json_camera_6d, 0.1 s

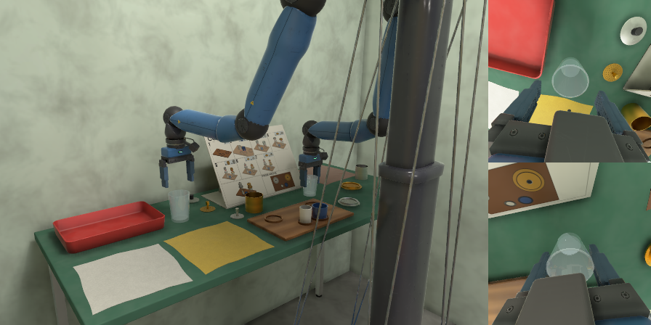R 276 82 1624, 1 97 25, 80 -16 58, 66. L -232 64 1357, 1 97 25, 74 -18 65, 94. Base. Camera 552, -1 -97 -26
{"right": {"position": [0.276, 0.082, 1.624], "rotation": [-0.599, -0.195, 0.777, 0.801, -0.164, 0.576], "gripper": 0.066}, "left": {"position": [-0.232, 0.064, 1.357], "rotation": [-0.674, -0.179, 0.717, 0.739, -0.177, 0.650], "gripper": 0.094}, "base": [0.000, 0.000, 0.000]}

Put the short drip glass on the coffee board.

{"right": {"position": [0.276, 0.080, 1.624], "rotation": [-0.603, -0.194, 0.774, 0.798, -0.164, 0.580], "gripper": 0.060}, "left": {"position": [-0.232, 0.066, 1.358], "rotation": [-0.674, -0.179, 0.717, 0.739, -0.177, 0.650], "gripper": 0.094}, "base": [0.000, 0.000, 0.000]}
